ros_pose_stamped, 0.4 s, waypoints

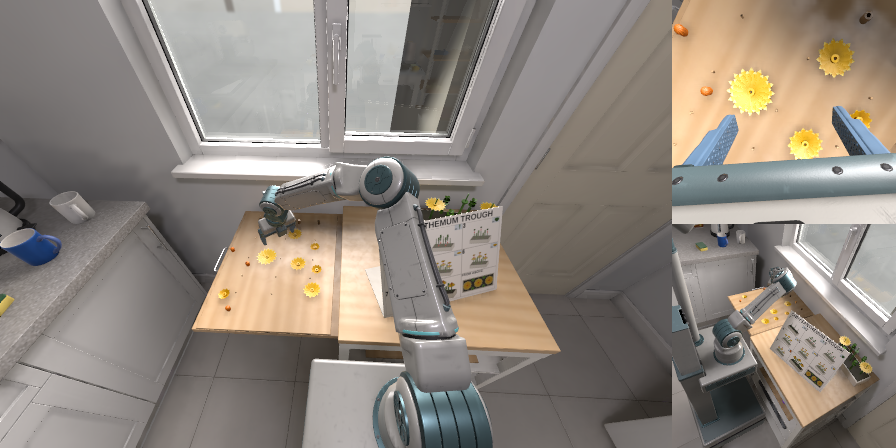R 578 394 109, 25 17 -95, 59 -80 1, 98. Base. Head 3 46. Camera 4 154 768, 70 3 -72, 5 -100 0
pose: {position: {x: 0.5776, y: 0.3942, z: 0.1087}, orientation: {x: -0.939, y: -0.309, z: -0.147, w: 0.044}}
gripper: {position: 0.0982}
base: {forward: 0.0000, left: 0.0000, turn_left: 0.000}
head: {pan: 0.049, tilt: 0.798}

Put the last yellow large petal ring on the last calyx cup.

pose: {position: {x: 0.5781, y: 0.4638, z: 0.0452}, orientation: {x: -0.929, y: -0.339, z: -0.143, w: 0.048}}
head: {pan: 0.053, tilt: 0.799}
